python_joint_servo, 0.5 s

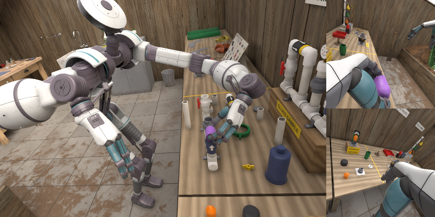R joints 109 113 -71 135 -109 76 -124, 439 -568 338, 1 1 -100, 85 -52 1, 119, tips 21 -14 152, 30 130 154, 6 130 155. L joints 99 6 -75 62 124 -72 -11, 680 -265 219, -72 -20 -66, -28 96 1, 55, tips 23 -19 154, 33 -93 155, 9 -95 155. Torso joints 459. Base. Camera 802 -898 757, -39 76 -52, 92 35 -18
right.servo_j([1.908, 1.976, -1.236, 2.354, -1.898, 1.323, -2.160])
right.gripper.move(0.119)
right.move_thumb(0.021, -0.014, 0.152)
right.move_index(0.030, 0.130, 0.154)
right.move_middle(0.006, 0.130, 0.155)
left.servo_j([1.727, 0.106, -1.309, 1.082, 2.160, -1.254, -0.195])
left.gripper.move(0.055)
left.move_thumb(0.023, -0.019, 0.154)
left.move_index(0.033, -0.093, 0.155)
left.move_middle(0.009, -0.095, 0.155)
torso.move(0.459)
base.move(0.000, 0.000, 0.000)

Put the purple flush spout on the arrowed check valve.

left.servo_j([1.730, 0.106, -1.306, 1.084, 2.158, -1.255, -0.190])
left.gripper.move(0.062)
left.move_thumb(0.024, -0.015, 0.154)
left.move_index(0.033, -0.097, 0.155)
left.move_middle(0.009, -0.099, 0.155)
